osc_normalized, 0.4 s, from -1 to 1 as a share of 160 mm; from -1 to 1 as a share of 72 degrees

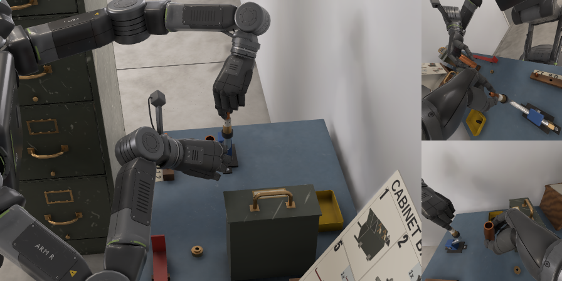R 495 -61 230, 23 68 -70, 95 -32 0, 20, tips 16 29 124, 21 64 126, 4 64 125, -12 59 122, -28 61 110. L 560 106 209, -1 -1 -100, 60 80 -1, 2, tips 14 -35 124, 16 -58 125, 7 -45 63, -10 -43 56, -22 -42 51. Base. Camera 355 -1179 1185, 10 77 -63, 99 -15 -3

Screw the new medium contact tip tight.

[0.000, 0.000, 0.000, 0.000, 0.000, 0.000, 0.90, 0.000, 0.000, 0.000, 0.000, 0.000, 0.000, 0.000, 0.000, 0.000, 0.000, 0.000, 0.000, 0.000, 0.000, 0.000, 0.001, 0.000, 0.001, 0.003, -0.006, 0.273, 0.89, -0.004, 0.048, 0.009, -0.003, -0.030, 0.006, 0.000, 0.000, 0.000, 0.000, 0.000, 0.000, 0.000, 0.000, 0.000, 0.000, 0.000, 0.000]
